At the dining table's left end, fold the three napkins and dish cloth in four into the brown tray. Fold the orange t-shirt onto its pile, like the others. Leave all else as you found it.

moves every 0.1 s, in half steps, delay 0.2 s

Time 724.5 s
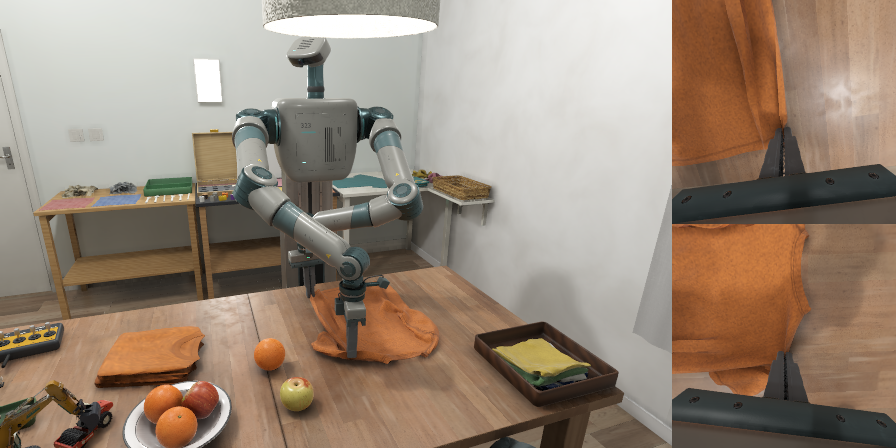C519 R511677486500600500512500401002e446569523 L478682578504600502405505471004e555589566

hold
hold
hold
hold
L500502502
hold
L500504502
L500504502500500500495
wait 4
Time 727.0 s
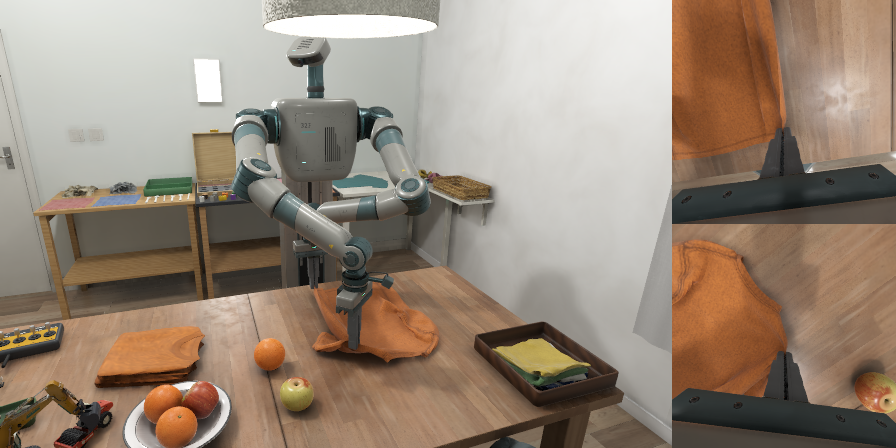C519 R513670486500600500449500414002e446563522 L482673579501600500404501471002e563585565

R509486505500540500500 L515484506498500504500
R509488505500540500500 L515486508498500504500
R509490505500540500500 L515488508498500504500
R509490505500540500500e516496502 L515488508499500506500
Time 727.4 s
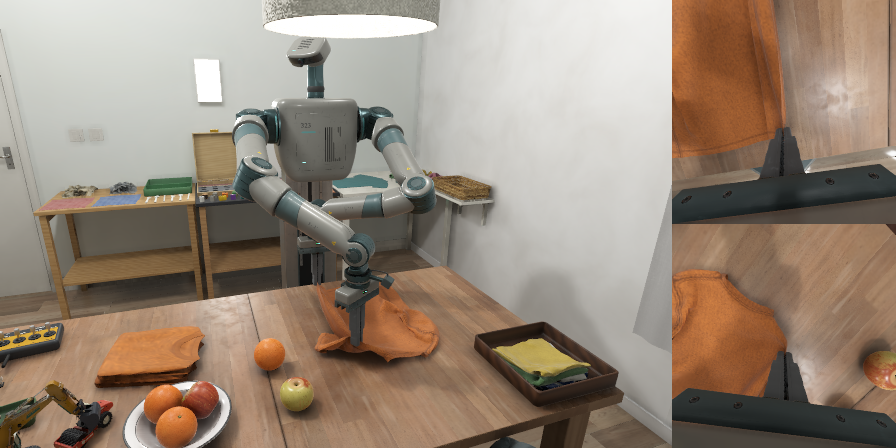C519 R515667487500600500429500429002e447562522 L485670580498600499404498471002e567583566

R509490505500542500500 L515490508499500506500
R509490505500542500500 L515490508499500508500e533490508
R511492507500544500500 L517490508497500508500
R511492505498544500500 L517490508
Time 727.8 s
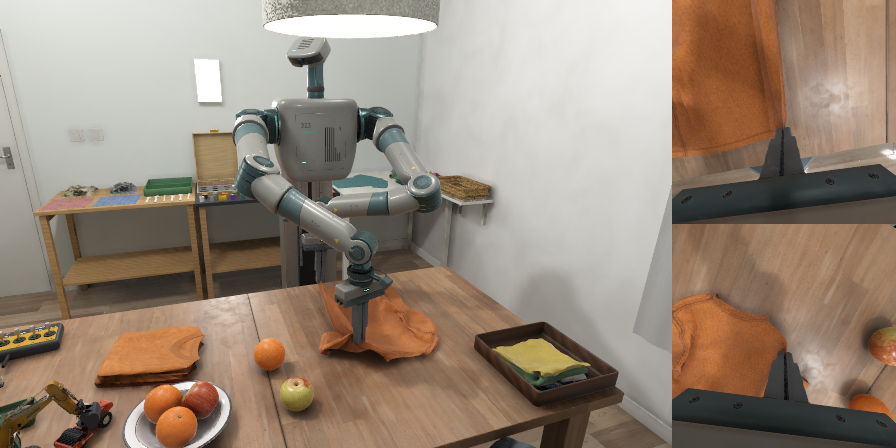C519 R517666487500600500414500449002e448561522 L487668581495600499404494471002e572583567

R511494505498544500500 L517490508497500506500
R511494505500542500500 L517492508497500506500
R511494507500542500500 L517492508497500508500
R511494507500542500500 L519494508499500508500
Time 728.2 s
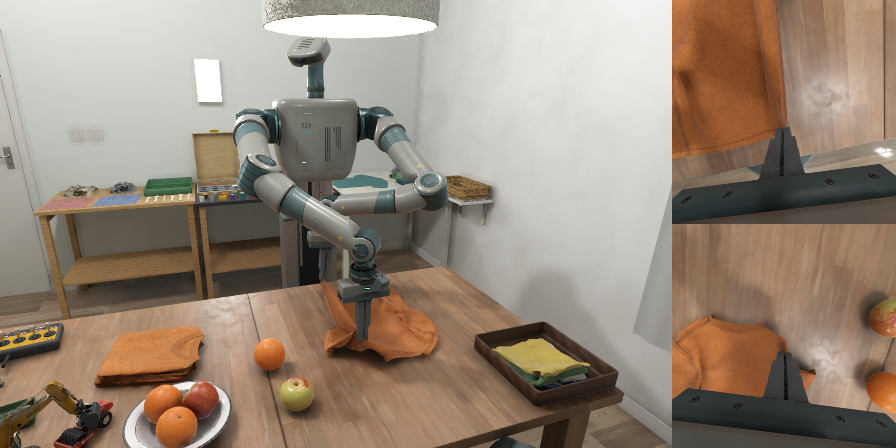C519 R519665488500600500404500474002e450561522 L490667582491600497405490472002e578582568

R511496507500544500500e520500504 L517496508499500508500
R511498505500544500500 L517500508499500506500
R511498505500542500500 L517500508497500506500
R509500505500542500500 L517502508497500508500
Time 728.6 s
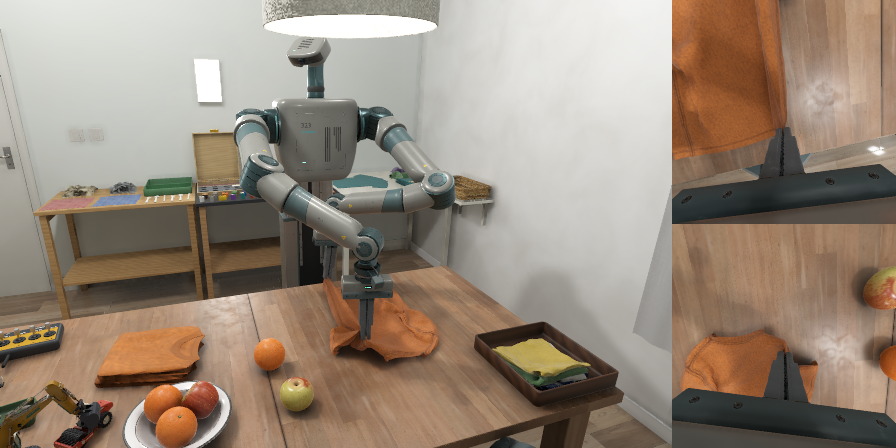C519 R521665489500600500400500500002e452560522 L493666583486599496405486471002e585582571

R509500505500542500500 L517504508497500508500
R509502505498542500500 L515508508497500508500
R511504505498542500500 L515510508497500508500
R511504505498542500500 L515510508497500508500
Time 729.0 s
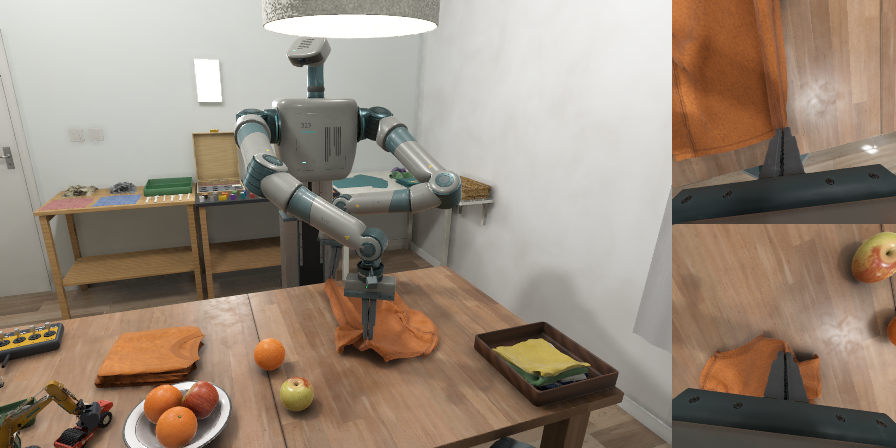C519 R523665489500600500404500528002e454561523 L497667584482598495406481472002e591583575

R511504505500542500500 L515510508497500508500e536500524
R509504505500542500500 L513510506497500508500
R509506505500542500500e521506508 L513512506497500508500
R508508505498544498500 L511512507497500508500
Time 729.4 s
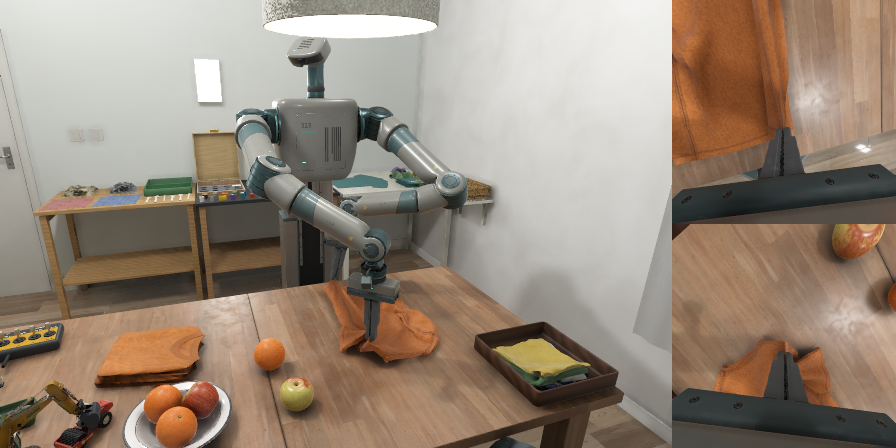C519 R525666490500600500413500549002e456562524 L500669585478597493407477472002e597584580

R508508505498544498500 L511514507497500508500
R508510505500546500500 L509514507499500508500
R508512505500546500500 L511518505499500508500
R508514505500548500500 L510518503497500508500
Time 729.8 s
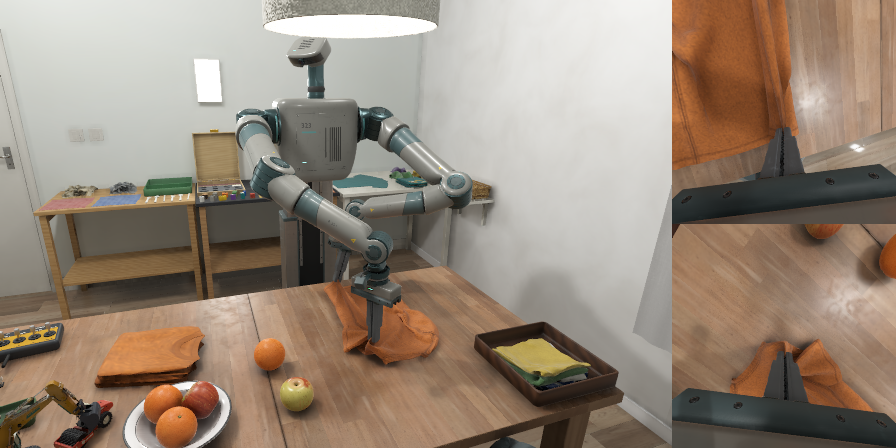C519 R527668490500600500432500573002e458563525 L502671586473596492408471472002e602585584

R508516505498548500500 L509520505497500506500
R506518503498548500500 L508522505497500506500
R506516503498544500500e521516512 L508522505499500506500
R504510502500530498500e517510508 L504516502
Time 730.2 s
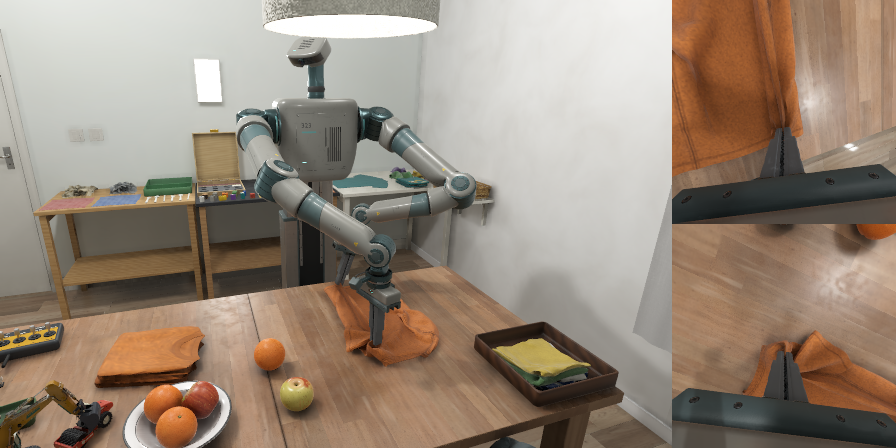C519 R528671491500600500452500588002e460566526 L504675586469595491409468473002e606587589

hold
R498500502
R496498500498502500500
hold
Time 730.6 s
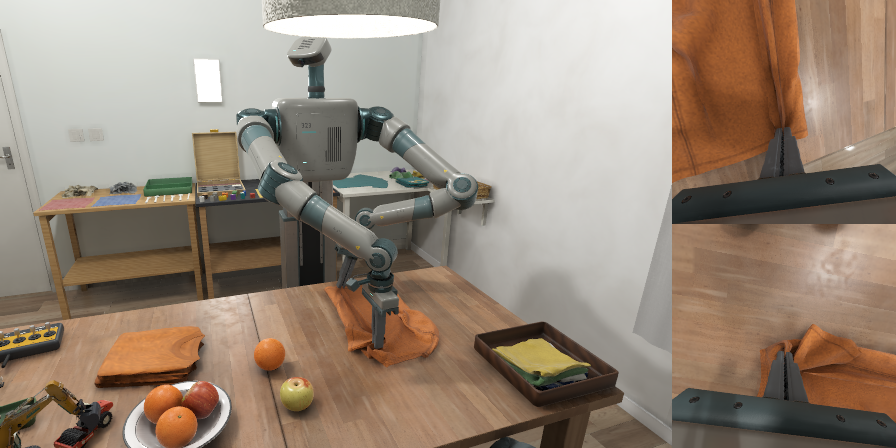C519 R529673491500600500468500595002e462567527 L505677586467594490410466473002e607588591

hold
hold
R498502502500500500510 L498500502501500494511
R498506502500500500522 L498500502501500488526
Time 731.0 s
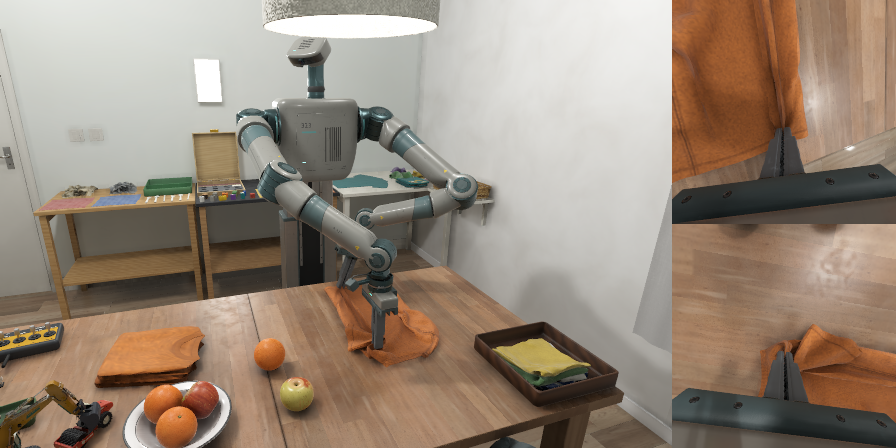C519 R529673491500600500468500595002e462566527 L505677586467594490410466473002e607588591

R498510504 L498500500504500484500
R498510502 L500502500504500482500e464490462
R498510498500498500500 L508504503506500481500
R501508494 L515504506507500477500
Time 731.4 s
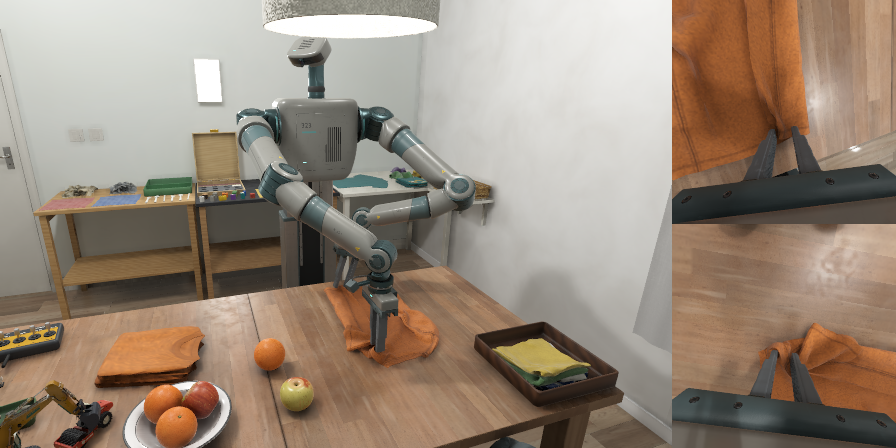C519 R529675491500600500468500595024e462568528 L505678586473596492408472472028e602588587

R501508490 L521504508507500475500
R504506486500500500500 L527502511507500473500
R504504482 L527502511507500477500
R504502482 L527502509506500483500e484486480
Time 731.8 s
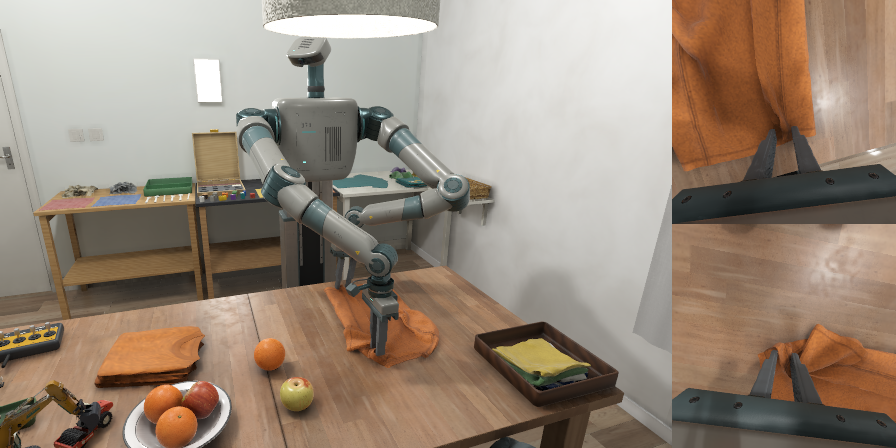C519 R530677489500600500467500594024e465570529 L508679587489599496405488472028e596587581

R504500484 L525502509506498487500
R504496486498498500503 L523498509503500490504
R501488492498488500500 L517492508503500492500
R498478500500476500500 L513482506500500496506
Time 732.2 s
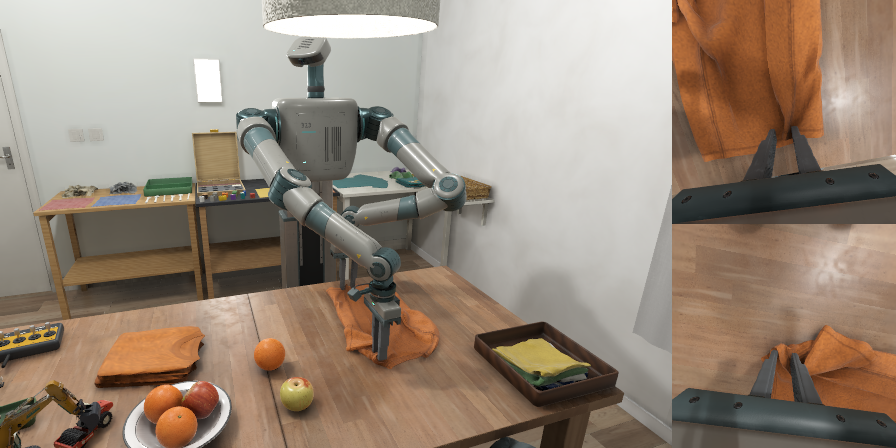C519 R531677485500600500467500594027e469572532 L513679589498600499404498471028e593585578

R494462503500466500500 L509470505
R489450505500464500506 L508458505500500500509
R487440507500464500500 L508450503
R487438511500464500500e467454472 L508448503e511460489
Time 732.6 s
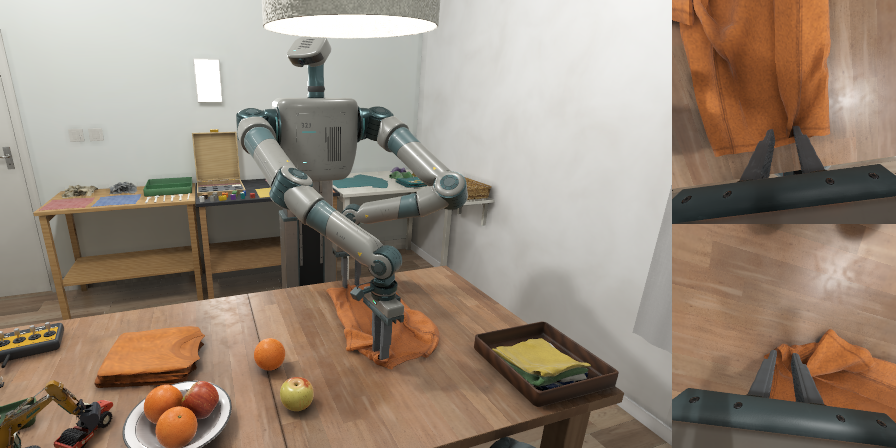C519 R530672485500600500451500587033e466569529 L515675589499600499404499471037e595582578

R487442511500462500500e468456478 L508450503
R487452511500462500504e476464483 L510456503
R485466510502462500500e479478490 L512464503
R483476512502462500500e477484491 L514472504500500498503
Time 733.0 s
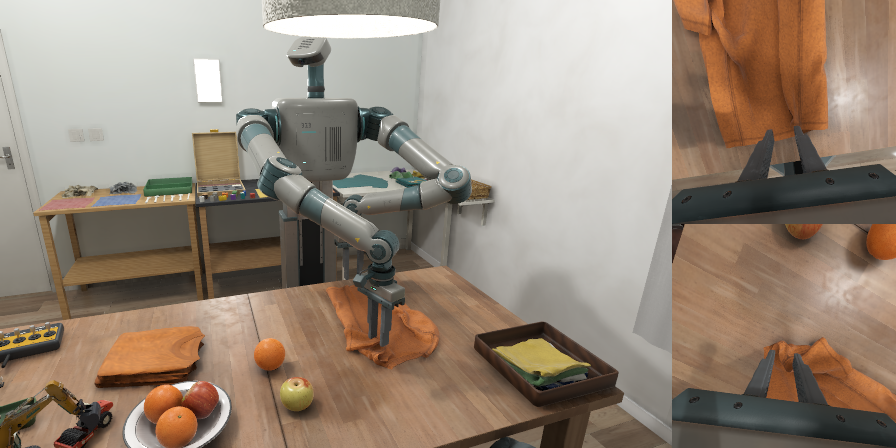C519 R528662486500600500433500574037e460560525 L517666589499600499404499471037e597576576

R482480514500460500500 L518476504
R482482516500460500504 L520478504
R480484520500460500500 L522478504500500500500
R479486522502460500500 L523480507
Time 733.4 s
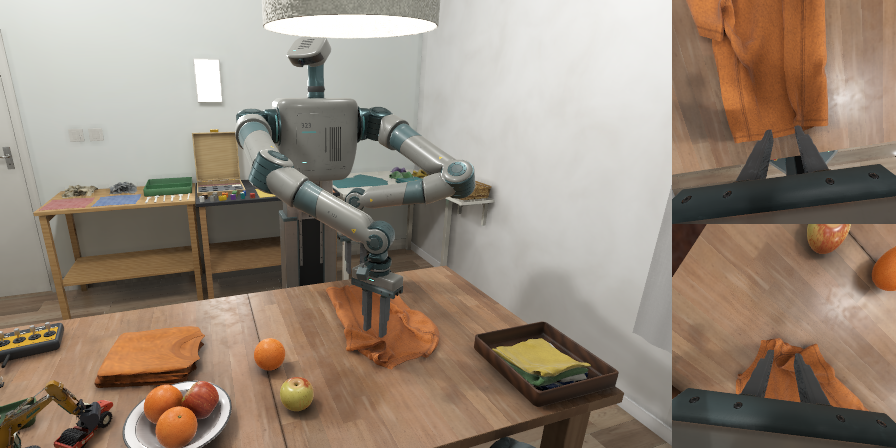C519 R526659488500600500419500558041e455557522 L520662590500600499404500471040e600572577

R477486524500460500500 L526480505
R475486525500460500503 L530482503
R473488527500460500500e473486491 L532482504
R473490529502460500500e473486493 L534484506
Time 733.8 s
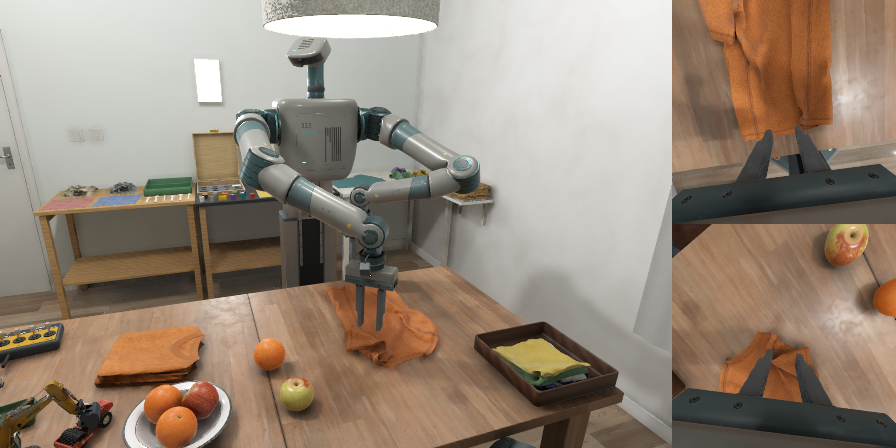C519 R523657492500600500407500537044e449554521 L524659590500600499404500471040e605569579

R472492533502460500500 L536486504
R470490533500460500504 L538488504
R468492535500460500500 L538490504
R466494534500460500500 L540492506
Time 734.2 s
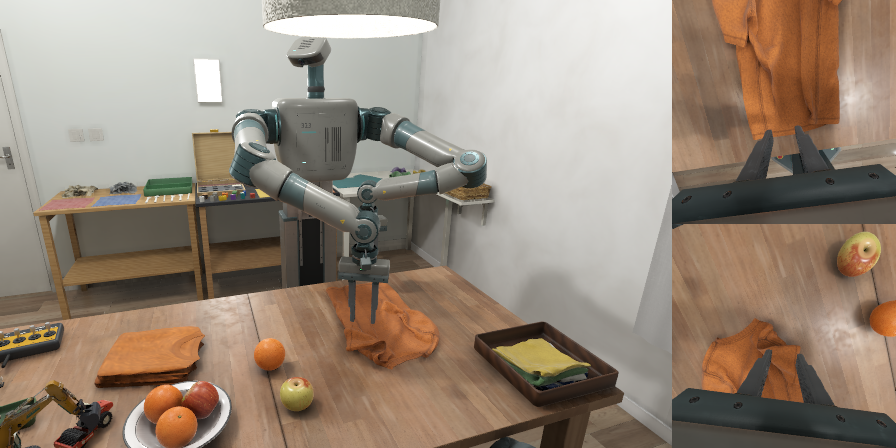C519 R517655497500600500400500509048e443551519 L531656591500600500404500471040e612565583

R465496538502460500500 L542492505e541472533
R468496537500462500500 L542494505
R477496528500474500500 L528496503
hold
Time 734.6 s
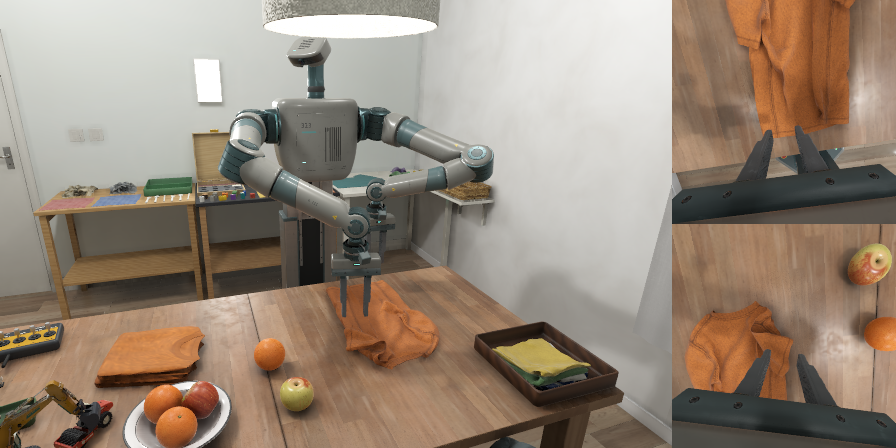C519 R512655503500600500401500488048e436550518 L538655591500600499404499471040e619561589

hold
hold
R499524490502488498496
R500550482502474498490e511536507
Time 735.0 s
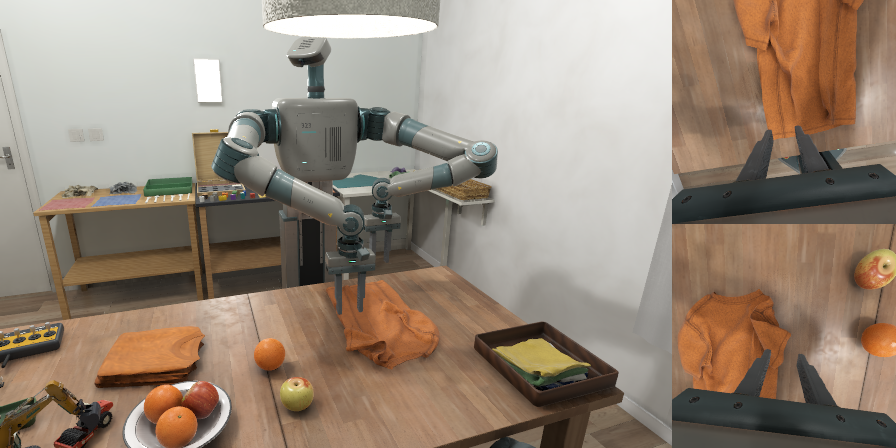C519 R510655505500600500402500480048e434549518 L540655591500600500404500471040e620560591

R498568478502466496500e513548510
R500568480500464496494
R500562486500464496500
R499558492500466496500
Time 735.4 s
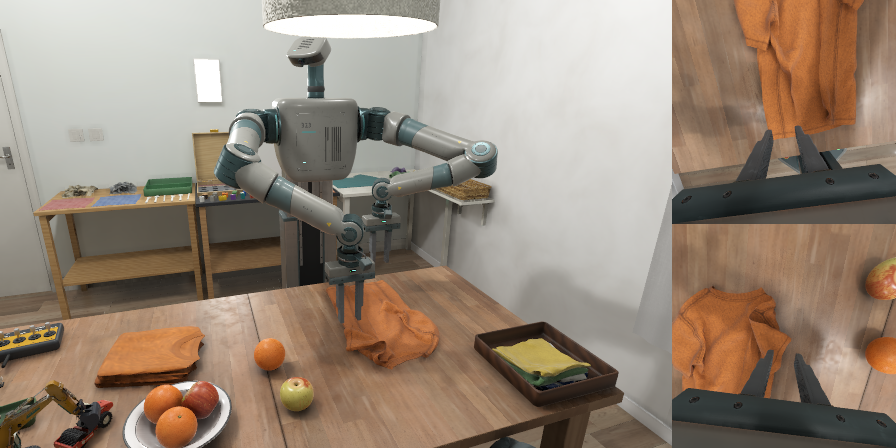C519 R510665501502600502407502463032e436556519 L540655591500600500404500471040e620560591

R498552496500476496500
R498548498
R498542500
R498538502
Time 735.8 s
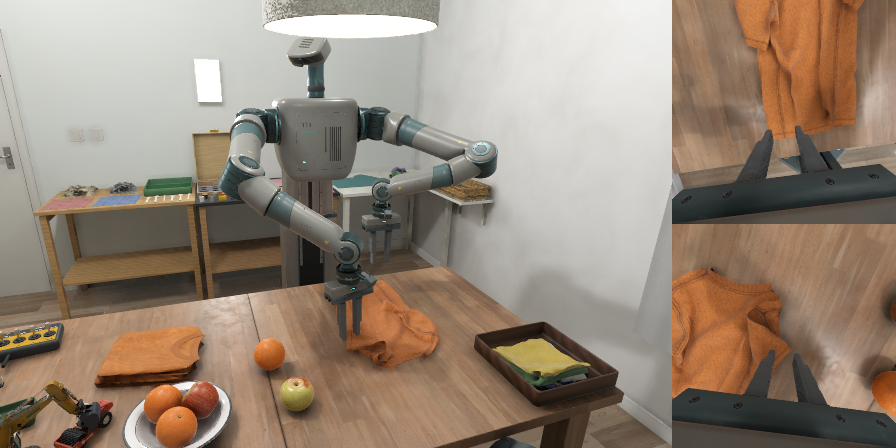C519 R510674500503600503414504449032e438564521 L540655591500600500404500471040e620560591

R500530502
R500522502
R498516502
R498510502
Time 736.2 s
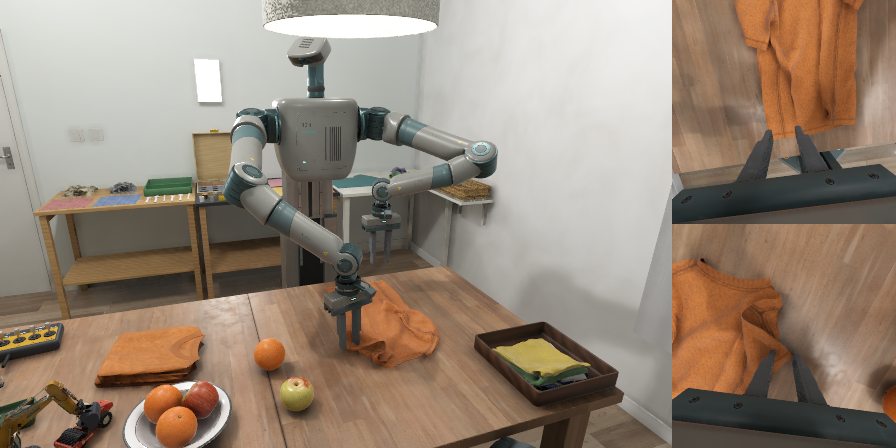C519 R510680500503600503415504448032e439568522 L540655591500600500404500471040e620560591

R498506502500500500497
R498506502500500500490
hold
R494506501500502502509
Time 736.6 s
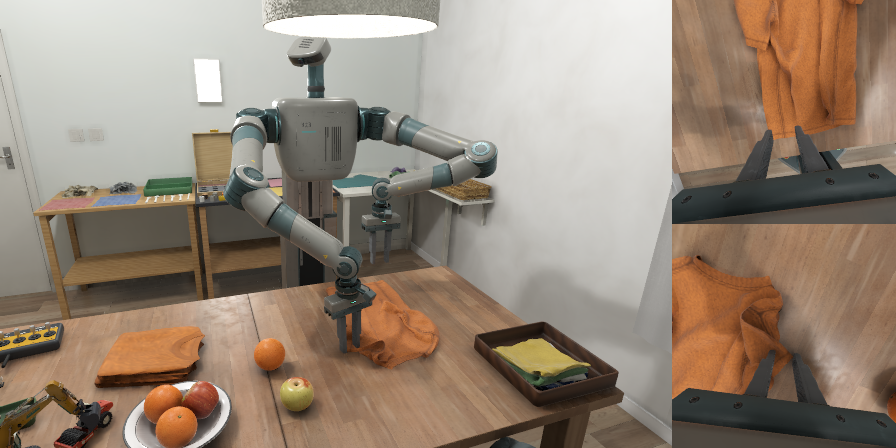C519 R511682500504600503415505448022e439569522 L540655591500600499404500471040e620560591

Re510500501
hold
hold
hold
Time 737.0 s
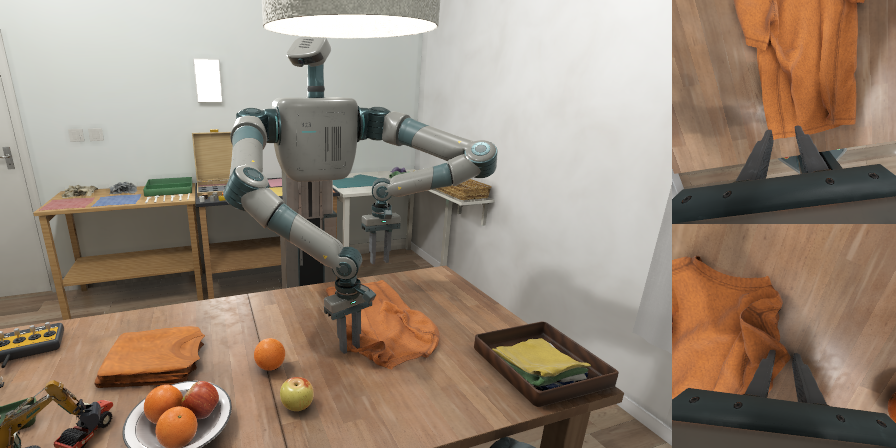C519 R511682500504600503414505449032e440569522 L540655591500600500404500471040e620560591

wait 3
R498504502
R498504502500500502494
hold
hold
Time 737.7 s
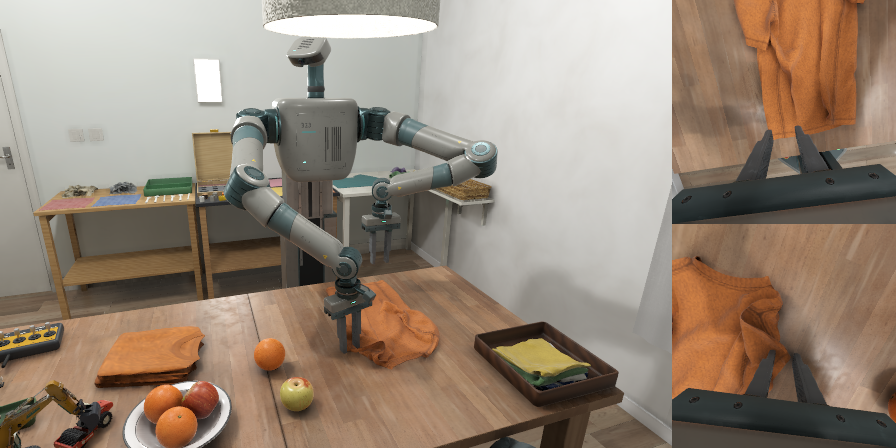C519 R511682500504600503414505449027e440569522 L540655591500600500404500471040e620560591

R496504502498500502497
hold
hold
R494502501500500502496
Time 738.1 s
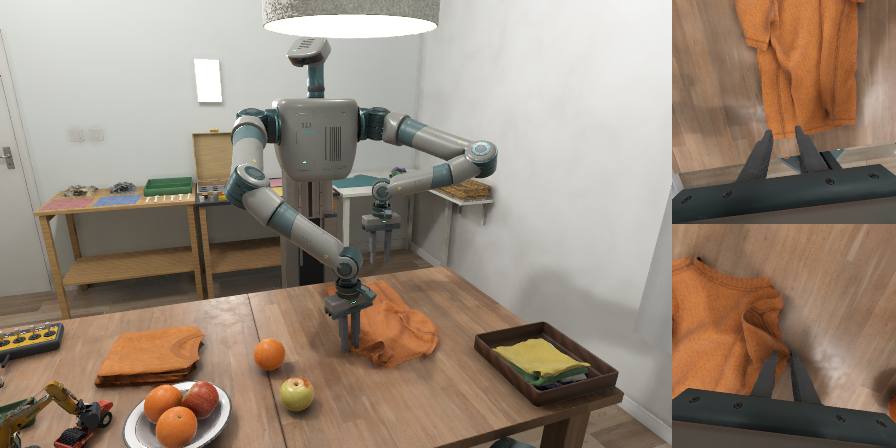C519 R511682500504600503414505449023e440568522 L540655591500600500404500471040e620560591

hold
R494504501500500502497
hold
R496504502500500500496
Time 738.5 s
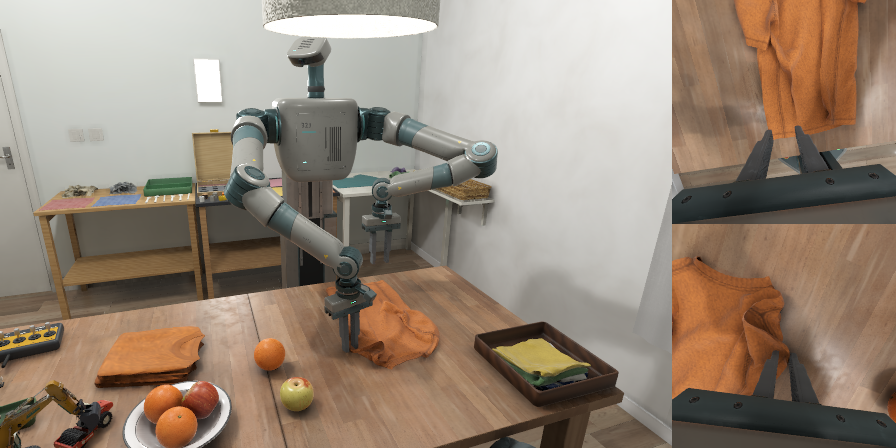C519 R511681500504600503414505449017e440568522 L540655591500600500404500471040e620560591

hold
R496504502500500502497
hold
R494506501500500502495
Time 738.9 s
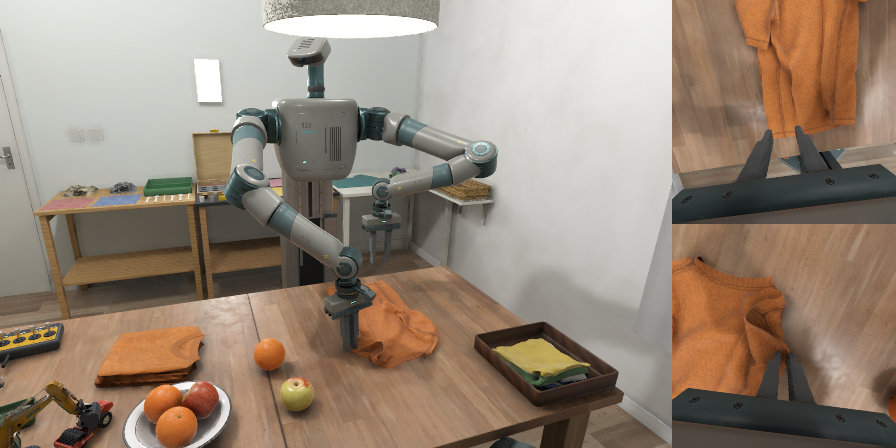C519 R511681500504600503415505448010e440569522 L540655591500600500404500471040e620560591

R494506501500500500495
R494504503
hold
hold
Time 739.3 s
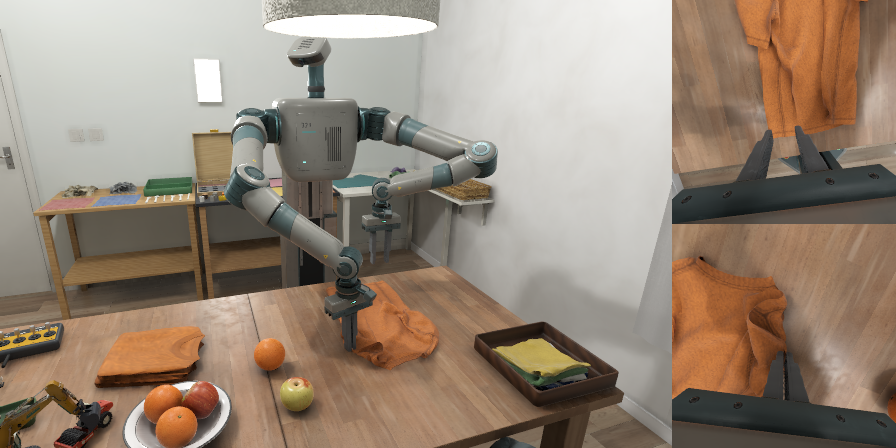C519 R511681500504600503415505448003e440569522 L540655591500600500404500471040e620560591

hold
hold
R496506502
hold
R496504502
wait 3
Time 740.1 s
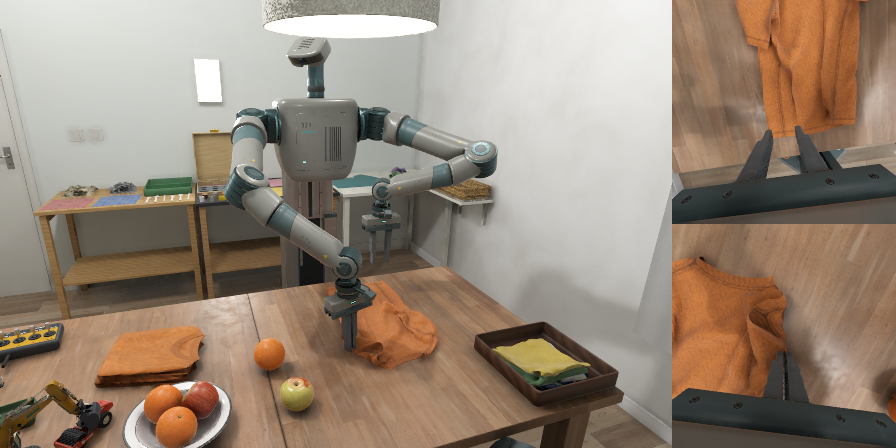C519 R511681500504600503415505448003e440569522 L540655591500600500404500471040e620560591

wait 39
R496494504498502502500
R496486504
R498478504
R502472504498500502500
R505468509
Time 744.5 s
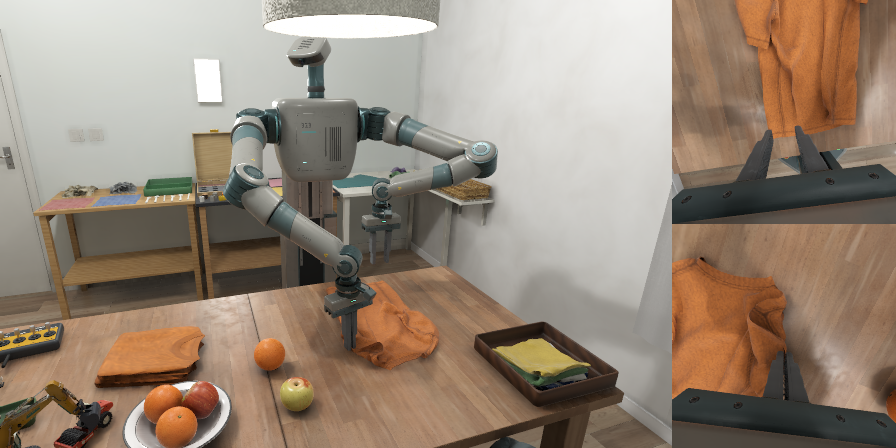C519 R511679500504600502414504449003e439567522 L540655591500600500404500471040e620560591

R507468509498500504500
R509468509498500504500
R511466511497500506500
R513466513497498506500
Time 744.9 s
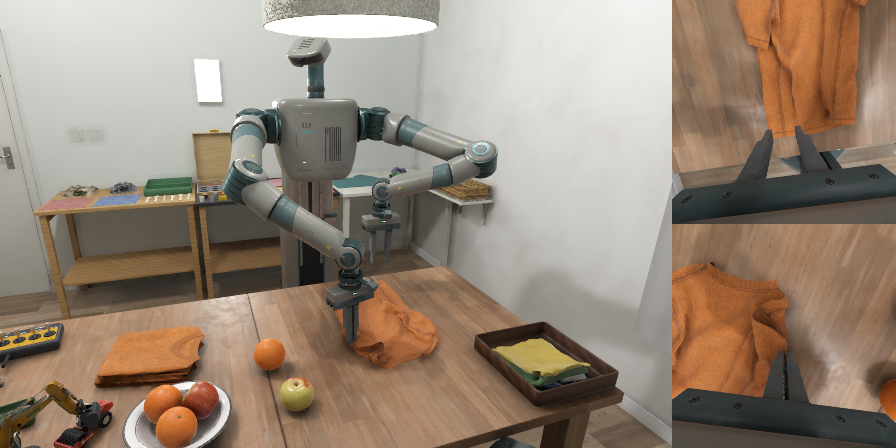C519 R512675501502600501414502449003e440563521 L540655591500600500404500471040e620560591

R518464516497498506500
R520468516497498508500
R522470519495498508500e540476503
R522474519495498508500
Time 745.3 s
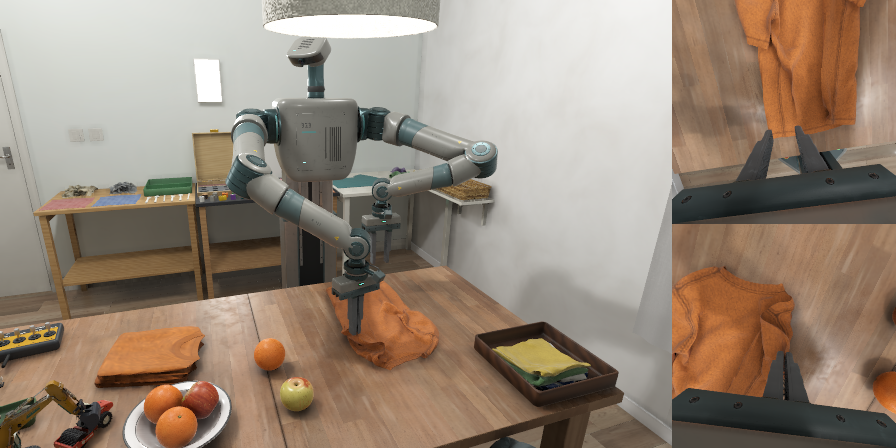C519 R515669503498600499415498448003e443560520 L540655591500600500404500471040e620560591

R524478521495498508500
R526482521495498509500
R528484521493498509500
R528486521493498509500
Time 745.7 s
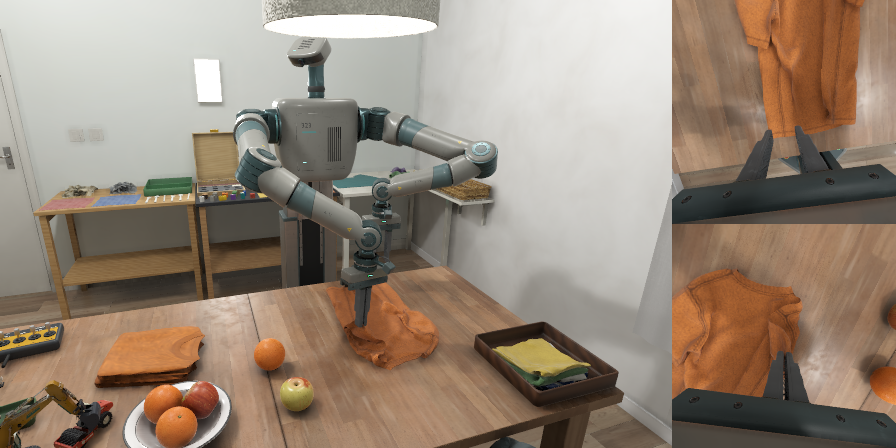C519 R520665507493600496416492447003e451556521 L540655591500600500404500471040e620560591

R530492523493498509500
R530498523493498509500
R532504524493498509500
R532510524495498509500
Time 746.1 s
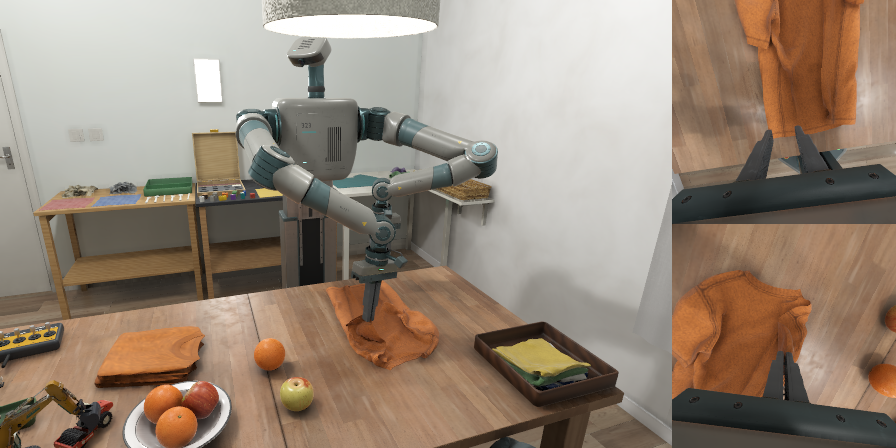C519 R525664510487599492417485446003e459555524 L540655591500600500404500471040e620560591

R531514526495498509500
R528518523493498509500
R526520521493498509500
R522520519493498507500 L498498502
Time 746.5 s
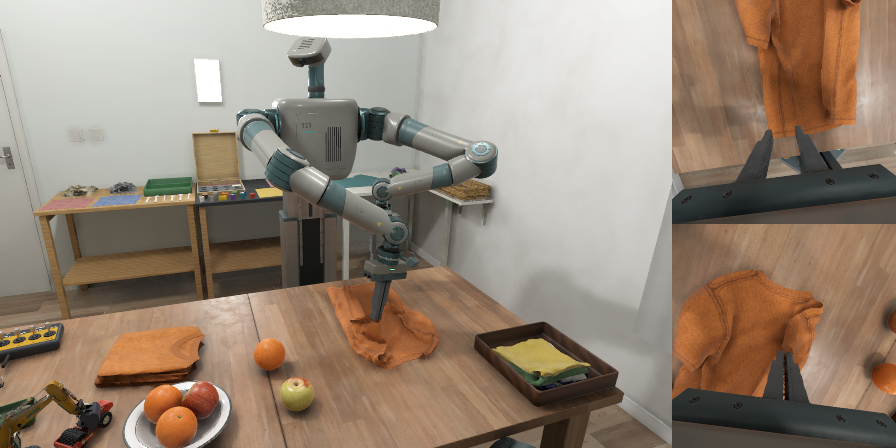C519 R532667514481597488419477446003e469558528 L540655591500600500404500471040e620560591

R518520516495500506500e543518527
R517520514496500504500
R515522514496500504500
R515524514496500504500
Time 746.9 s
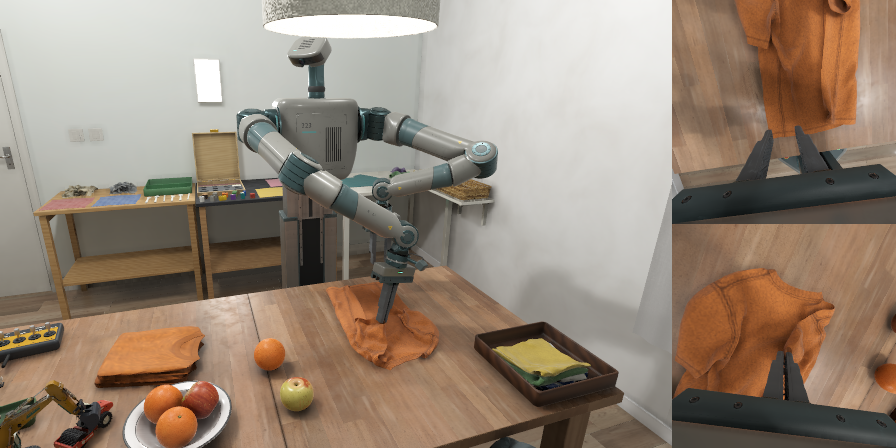C519 R536671517477596485420473447003e477561532 L540655591500600500404500471040e620560590

R513526513498500504500e527540527
R511526509498500504500e523544529
R505526507498500504500e517544526
R502518504e514532518
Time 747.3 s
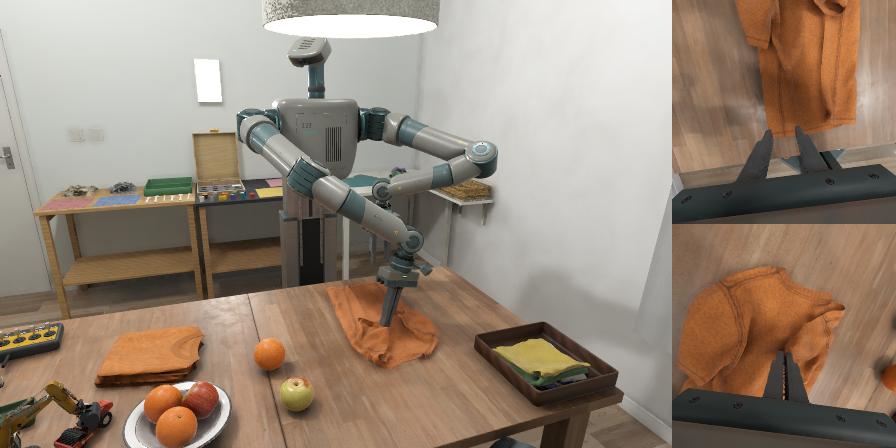C519 R538675519475595484421470447003e482567537 L541655591500600500404500471040e620560590

R500508504498500502500
R498500502
hold
hold
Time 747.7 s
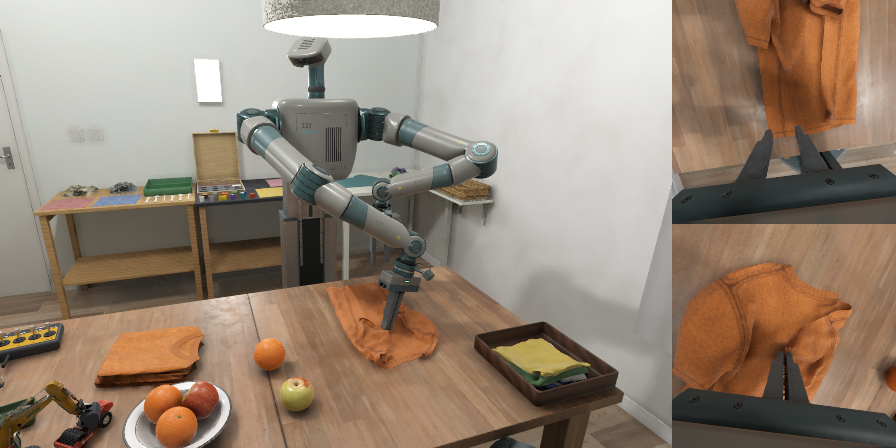C519 R538678519473595483421468447003e483570539 L540655591500600500404500471040e620560590

hold
R498498500503500494511
R498498500507500489525
R498498500510500485500
R500498502510498483500
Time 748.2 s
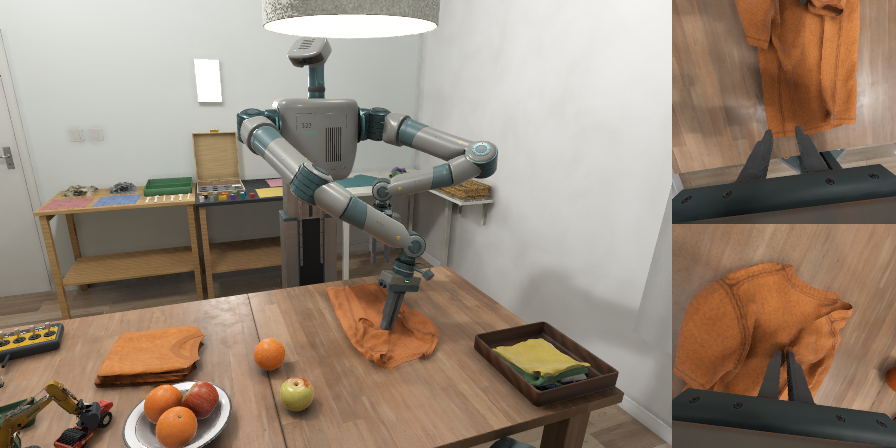C519 R538678519477596485420473447028e481570537 L541655591500600500404500471040e620560590

R505498507510498483500
R513500512512500481500
R518502516514500479500
R524504519514500479500
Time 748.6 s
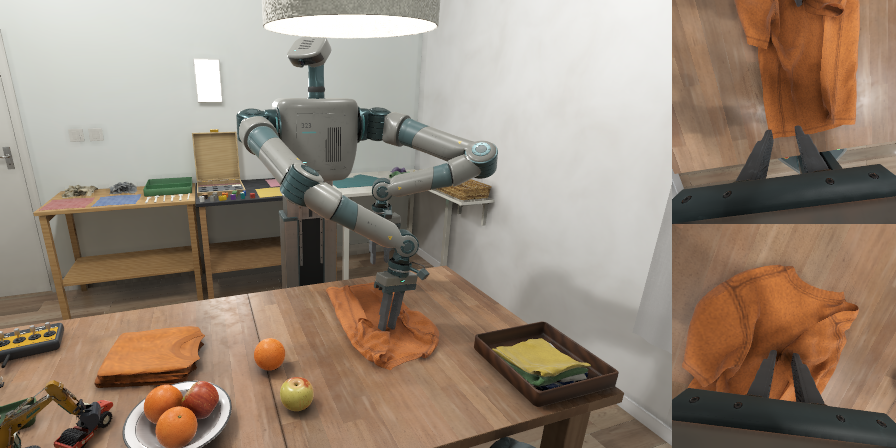C519 R540678520486599490418483445028e474570534 L540655591500600500404500471040e620560590

R524502519512500483500
R522500519508500487500
R518498516505500491500
R517496514505502492508
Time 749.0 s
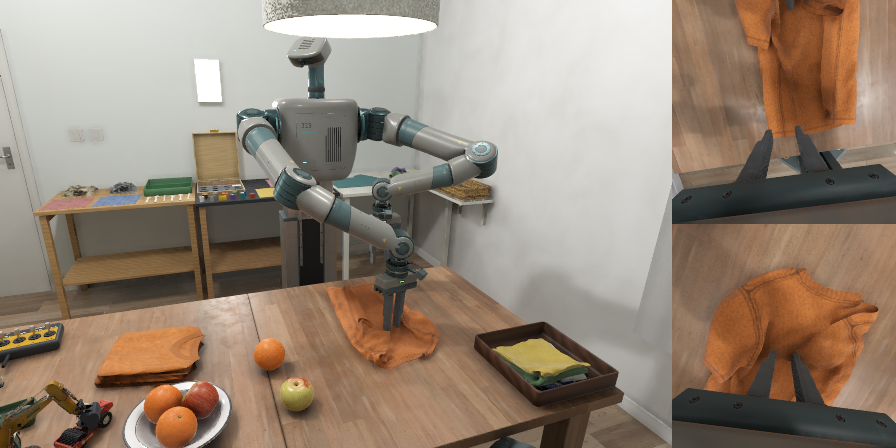C519 R544679523496600497417496444028e471572533 L540655591500600500404500471040e620560591

R511486511505504494500
R505474511502508496513
R501454510500512498500e497470488
R501436510500514500507
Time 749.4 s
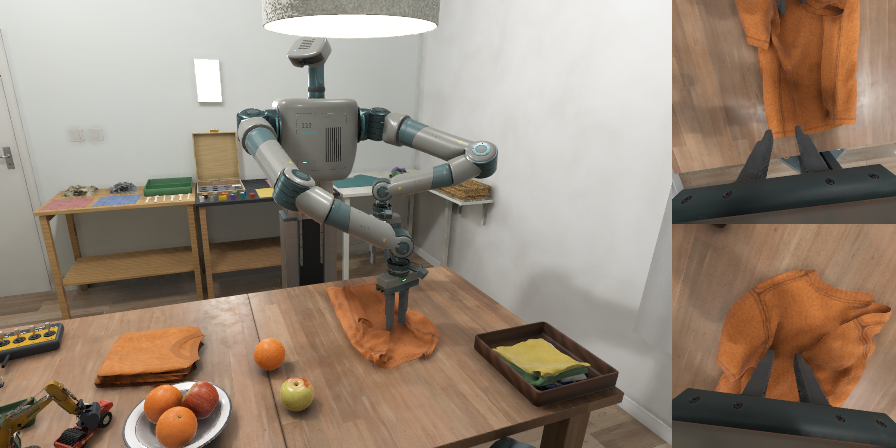C519 R547677525500600500416500446043e470572532 L541655591500600500404500471040e620560591

R499426510500514500500
R497424512500514500513
R493426511500514500500
R491428511500516500514
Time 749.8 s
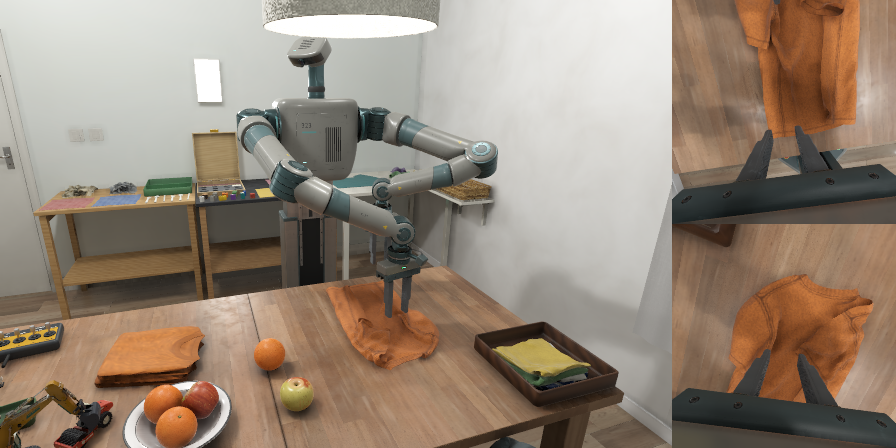C519 R547665526500600500412500453063e468564529 L540655591500600500404500471040e620560591

R489432511500518500500e488454485
R487432513500520500513
R483432512500518500500
R481434512502518500500
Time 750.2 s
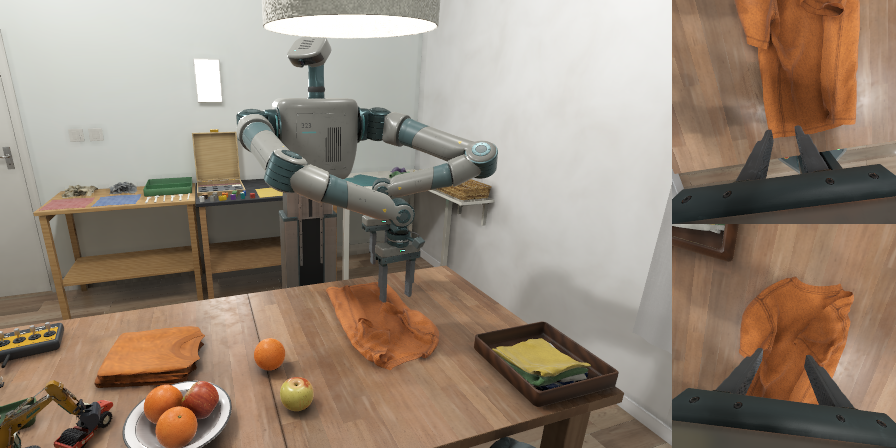C519 R545652528500600499407500465090e465556526 L540655591500600500404500471040e620561591

R485454508502512500500
hold
hold
hold
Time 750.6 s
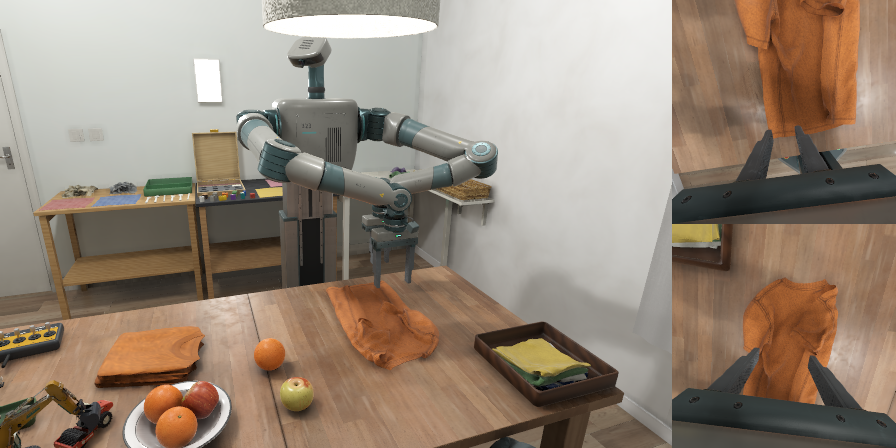C519 R543645529500600500404500471090e462550524 L540655591500600500404500471040e620561591

R524514521500488502491 L507508507500500500497
R550530540500478502481 L517518512500500502500
R567542552498470502500 L524526515
R571544552498468502490e583532548 L526528515
